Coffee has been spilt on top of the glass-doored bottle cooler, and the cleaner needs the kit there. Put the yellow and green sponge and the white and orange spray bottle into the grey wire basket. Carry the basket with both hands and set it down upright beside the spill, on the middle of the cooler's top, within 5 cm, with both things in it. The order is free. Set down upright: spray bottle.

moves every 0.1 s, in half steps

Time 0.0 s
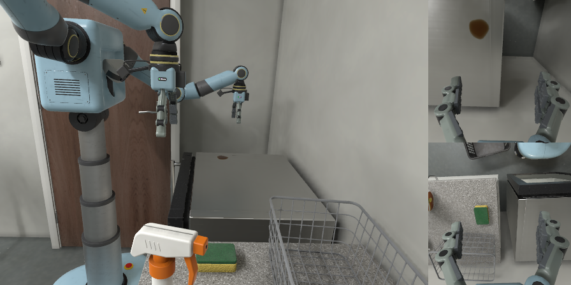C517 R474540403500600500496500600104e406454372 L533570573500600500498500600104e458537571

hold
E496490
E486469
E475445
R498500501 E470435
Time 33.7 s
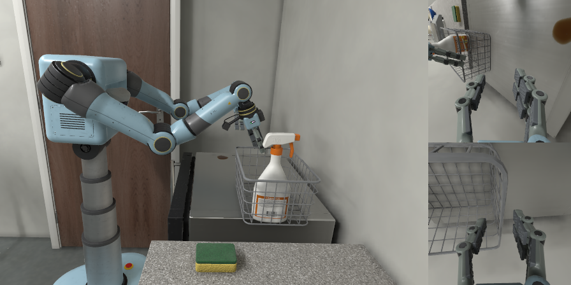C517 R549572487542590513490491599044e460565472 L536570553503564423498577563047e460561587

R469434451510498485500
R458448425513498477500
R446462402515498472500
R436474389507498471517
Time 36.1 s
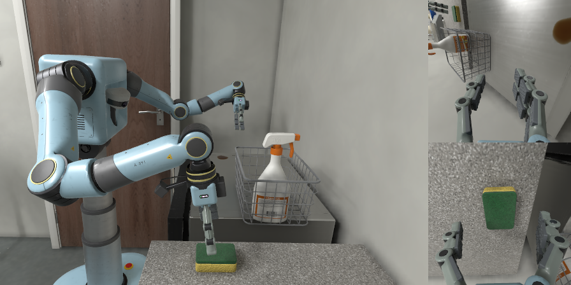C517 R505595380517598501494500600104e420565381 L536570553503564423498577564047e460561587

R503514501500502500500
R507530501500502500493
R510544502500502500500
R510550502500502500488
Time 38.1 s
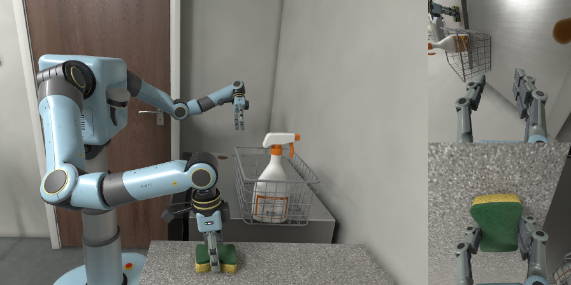C517 R508611381517599501496500600051e421572388 L536570553503564423498577564047e460560587

R499484498
R500464500
R505434509501504497500
R510412522503506494500
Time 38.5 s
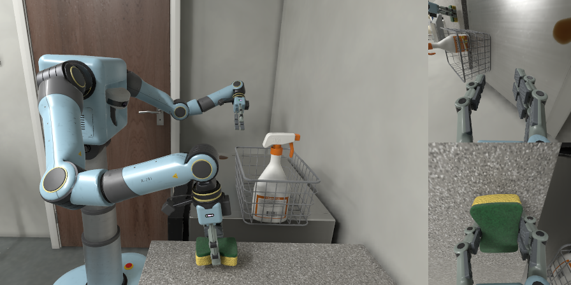C517 R508604381518598501497500600051e422570386 L536570553503564423498577564047e460561587

R516394539507510487500
R518386556510514485500
R520386576514518484500
R520394589519520481500
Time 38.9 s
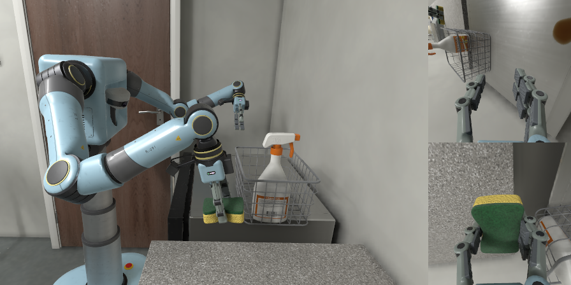C517 R512581392528596505506493600051e427565385 L536570553503564423498577564047e460560587

R520408605525520480500
R519422617529520482500
R525440627533516485500
R532456633534514487500
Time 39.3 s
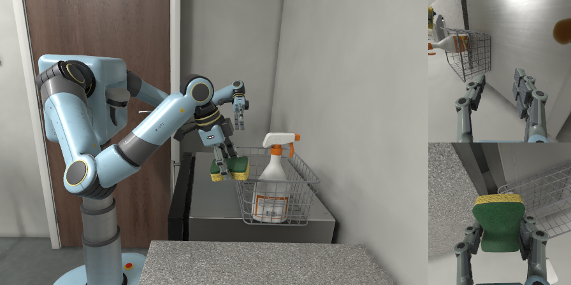C517 R516565415541589517518473595051e435567392 L536570553503564423498577564047e460560587

R544468633535516488500
R556474627531518490500
R576482613525522496500
R595492597519526501500
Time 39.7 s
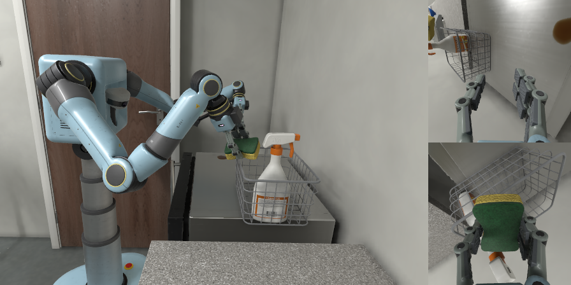C517 R528559440550581530527453584051e449574415 L536570553503564423498577564047e460561587

R607504574507532512500
R609514555495536521500
R596520540483534527500
R577522529474530527500
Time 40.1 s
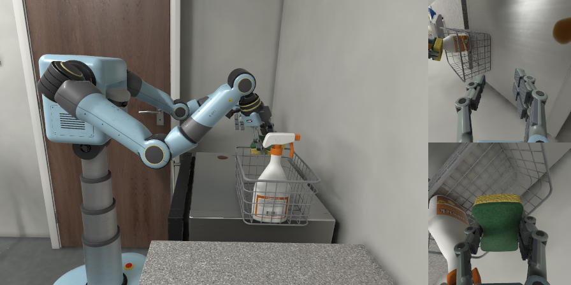C517 R549562453543588519552458574051e464563441 L536570553503564423498577564047e460561587

R550514517474522523500
R527508508479512516500
R510504502489506508500
hold
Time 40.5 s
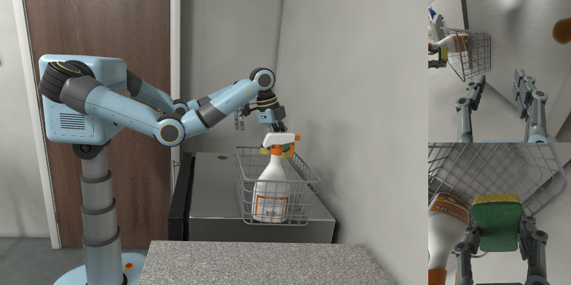C517 R557564456533595502565476573051e471551452 L536570553503564423498577564047e460561587

hold
hold
hold
R499500498
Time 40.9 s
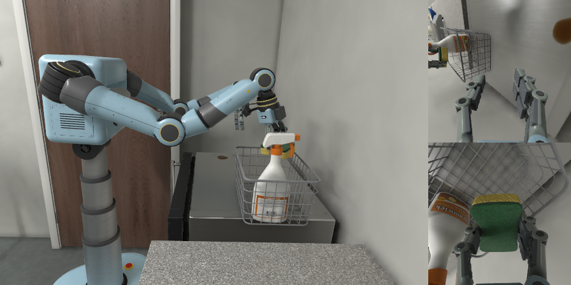C517 R557564456533595501565477572051e471551452 L536570553503564423498577564047e460561587

R501500497
R501500497
hold
hold
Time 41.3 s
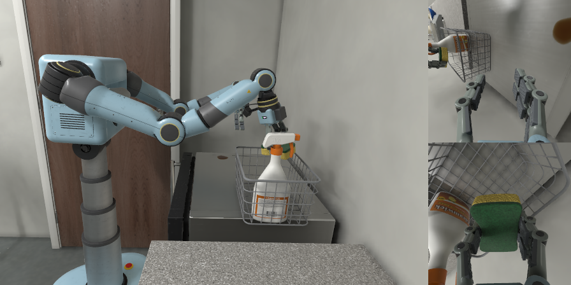C517 R557564455532595501565477572051e471551451 L536570553503564423498577564047e460560587

R497512499499500503500
R497528499500500509500
R500552500500500516500
R500570500499500519500
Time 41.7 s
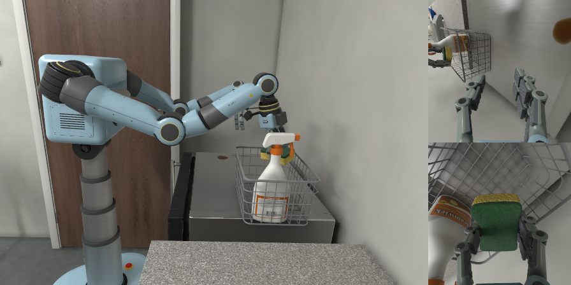C517 R557570455527596501566481572051e471550451 L536570553503564423498577564047e460561587

R498582501499500519500
R498584501500500516500
R500582500499500512500
R502580499500500509500
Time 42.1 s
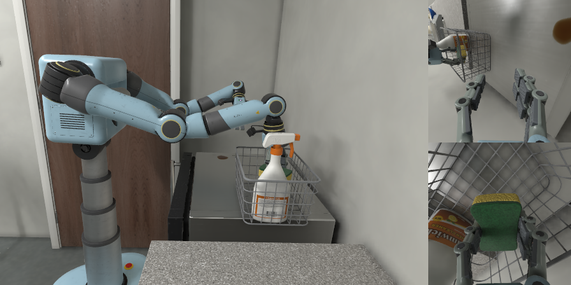C517 R558587455514599500568490573051e472548451 L536570553503564423498577564047e460561587

R502574499
R502566499
R500556500
R500546500
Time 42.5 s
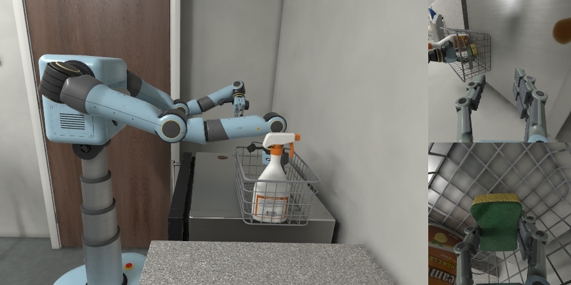C517 R558602455512599501568491573051e472549451 L536570553503564423498577564047e460561587

R500532500
R500518500
R500506500
hold
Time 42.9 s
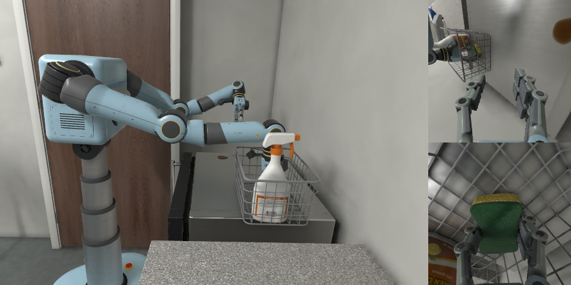C517 R558606455513599500568491573051e472549451 L536570553503564423498577564047e460560587

hold
R500502500500500500520
hold
hold
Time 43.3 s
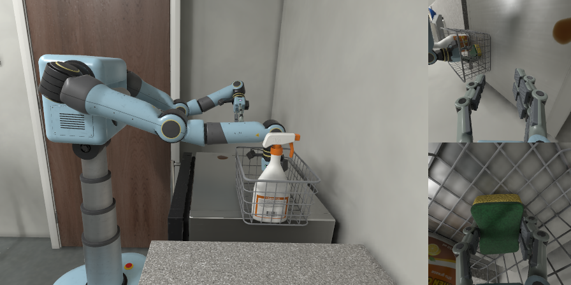C517 R558607455512599500568491573059e472548451 L536570553503564423498577564047e460560587

R499500498
hold
hold
R498496501
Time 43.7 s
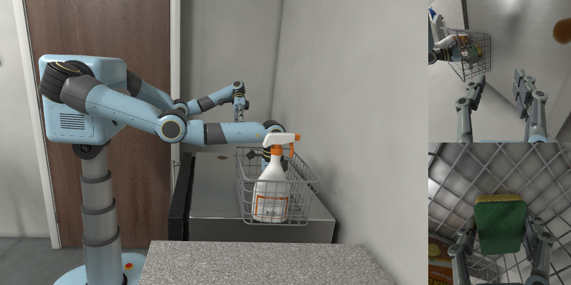C517 R558607455513599500568491573071e472549451 L536570553503564423498577564047e460560587

R498486501
R498472501
R497450499
R497432499500500500491
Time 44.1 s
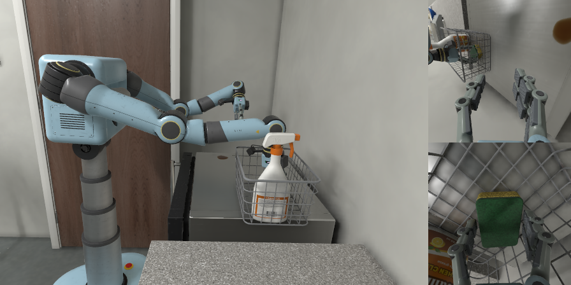C517 R558601455513599500568491573071e471549451 L536570553503564423498577564047e460560587

R497418499501500497500
R498410501502500495478 L499500498
R503404496499498489500 L499500489
R514400492498494483486 L499500478
